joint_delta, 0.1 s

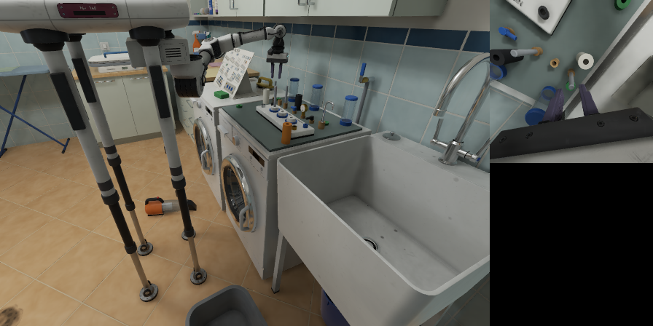R joints -64 105 81 83 -104 -101 110, 764 199 1013, -1 0 -100, -75 66 1, 30. Torso joints 584. Base. Camera 78 -1023 1307, 31 78 -53, 93 -38 -1

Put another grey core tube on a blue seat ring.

R498492504507507506497500 B500500500
